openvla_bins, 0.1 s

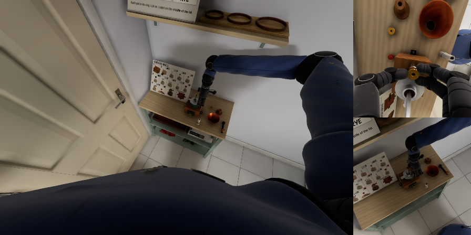R 208 -129 1000, -1 52 86, -32 81 -49, 15, tips 0 -20 158, 15 18 159, -15 17 159. Base. Camera 930, 0 -52 -86

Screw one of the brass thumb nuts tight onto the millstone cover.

128 128 128 128 147 160 0 128 128 128 128 128 128 128 128 128 128 128 128
